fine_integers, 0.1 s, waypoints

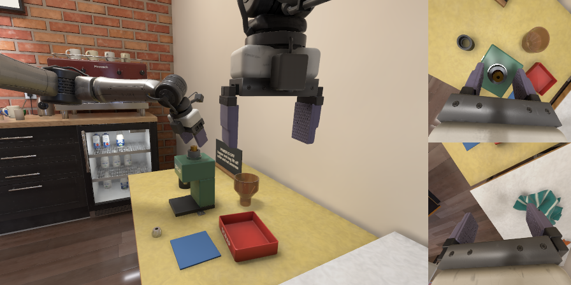R 500 64 324, 1 3 -100, 98 -19 1, 94. L 525 470 232, 45 22 -87, 44 -90 -1, 56. Camera 330 -160 375, 37 90 -23, 92 -38 1
50003,6390,32394,-24094,-19930,-489,9400,52478,47020,23228,-28480,-6539,-7588,5650

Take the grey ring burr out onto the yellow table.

50008,6380,32399,-24097,-19933,-491,9400,52456,47020,20164,-28522,-6439,-7646,1650
